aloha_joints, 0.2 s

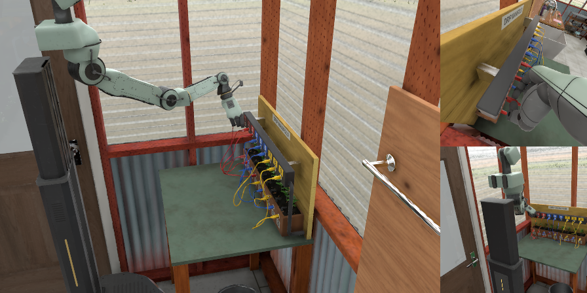R joints -29 53 45 -30 -96 123, 773 263 264, 32 19 -93, 0 -98 -21, 0, tips 21 42 130, 25 67 131, 8 54 76, -14 52 68. Torso joints 832. Base. Camera 291 -1622 1121, 17 88 -45, 98 -20 -2
[-0.513, 0.931, 0.780, -0.530, -1.684, 2.155, 0.00, 0.021, 0.042, 0.130, 0.025, 0.067, 0.131, 0.008, 0.054, 0.076, -0.014, 0.052, 0.068, 0.832, 0.000, 0.000, 0.000]

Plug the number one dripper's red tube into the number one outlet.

[-0.507, 0.980, 0.686, -0.529, -1.637, 2.176, 0.00, 0.027, 0.066, 0.116, 0.030, 0.044, 0.114, 0.008, 0.055, 0.076, -0.014, 0.051, 0.068, 0.832, 0.000, 0.000, 0.000]
